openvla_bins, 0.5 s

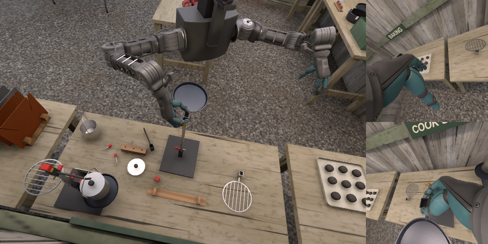R 10 -27 768, 72 21 67, -21 98 -8, 25, tips 16 28 124, 25 65 125, 6 72 124, -10 43 56. L 629 -188 934, -7 53 84, -33 -81 49, 96, tips 15 12 123, 21 -106 124, 4 -106 125, -13 -107 122. Base. Camera 1063, 7 -53 -84

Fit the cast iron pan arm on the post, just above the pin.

128 130 130 112 136 123 26 128 128 128 128 128 128 128 128 128 128 128 128 128 128 128 128 128 128 255 128 128 128 128 128 128 128 128 128 128 128 128 128 128 128
